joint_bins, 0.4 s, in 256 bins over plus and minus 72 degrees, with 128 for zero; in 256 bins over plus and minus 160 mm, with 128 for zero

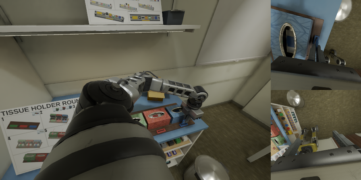R joints 159 43 -122 98 -41 105 -133, 338 -220 519, 0 0 -100, 0 -100 0, 110. L joints 59 52 -72 79 -107 80 23, 485 341 67, 0 0 -100, -4 -100 0, 5. Torso joints 454. Base. Head 72 35. Camera 67 83 564, 26 77 -58, 95 -31 0

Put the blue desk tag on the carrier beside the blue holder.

128 128 128 128 128 128 128 255 124 131 124 142 108 119 145 0 128 128 128 128 128 128
